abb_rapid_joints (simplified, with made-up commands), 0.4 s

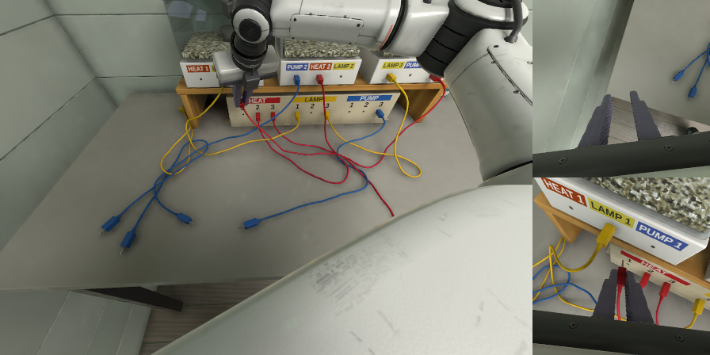R joints 103 39 -96 94 72 -75 63, 627 -203 130, 54 -5 -84, -9 -100 -1, 13. L joints 149 79 -118 118 99 -95 37, 416 380 215, 38 0 -93, 0 -100 0, 30. Torso joints 388. Base. Head -27 51. Camera 138 -34 416, 56 -29 -78, -45 -89 0
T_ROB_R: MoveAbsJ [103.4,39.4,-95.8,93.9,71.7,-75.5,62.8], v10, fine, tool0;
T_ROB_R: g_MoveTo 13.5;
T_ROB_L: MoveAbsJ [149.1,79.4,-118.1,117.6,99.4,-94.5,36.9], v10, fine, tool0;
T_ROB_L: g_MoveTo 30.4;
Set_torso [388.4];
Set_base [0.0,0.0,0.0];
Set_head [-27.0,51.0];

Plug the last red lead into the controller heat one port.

T_ROB_R: MoveAbsJ [98.7,32.0,-100.8,89.6,64.3,-78.4,83.6], v200, fine, tool0;
T_ROB_R: g_MoveTo 0.3;
T_ROB_L: MoveAbsJ [149.2,79.4,-118.1,117.5,99.5,-94.6,36.8], v10, fine, tool0;
Set_base [0.1,-0.1,0.0];
